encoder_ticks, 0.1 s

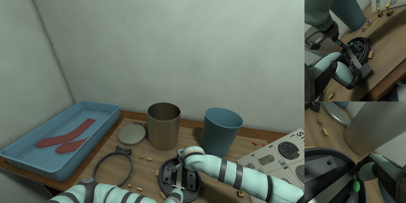R joints 65 29 -71 89 54 -75 82, 525 -1 843, 0 -1 -100, 94 34 0, 0, tips 12 39 103, 18 38 104, 6 40 104. L joints 45 22 -71 123 55 -133 134, 343 1 850, 2 -1 -100, -100 2 -2, 0, tips 18 -36 68, 16 -35 103, 5 -36 62. Torso joints 266. Base. Camera 134 24 1420, 84 24 -49, 26 -96 -3
2791,2378,1238,3064,2659,1199,2982,0,12,39,103,18,38,104,6,40,104,2559,2298,1244,3442,2672,534,3567,0,18,-36,68,16,-35,103,5,-36,62,266,0,0,2048

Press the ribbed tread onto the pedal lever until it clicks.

2790,2376,1238,3058,2661,1205,2978,0,15,59,92,16,25,97,4,32,101,2560,2303,1221,3419,2645,579,3554,0,18,-37,68,14,-43,106,5,-36,63,265,0,0,2048
